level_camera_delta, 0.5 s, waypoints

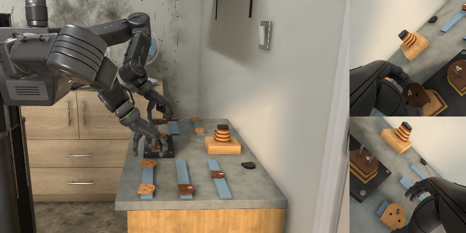R -73 377 934, 0 100 1, 100 0 8, 63, tips 13 1 105, 20 77 105, 5 77 105, -8 33 56, -18 33 50. L -50 338 1147, 0 100 0, -100 0 -5, 40, tips 13 -11 104, 20 -64 105, 6 -64 105, -8 -35 47, -18 -34 43. Base. Camera 423, 0 27 96, 100 -2 0

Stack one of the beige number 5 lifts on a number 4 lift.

R502522499499500499490t500505500i500495500m500495500r500500500l500500500 L501505501501500500486t501487498i499507499m500507498r500500500l501500501 B500500500
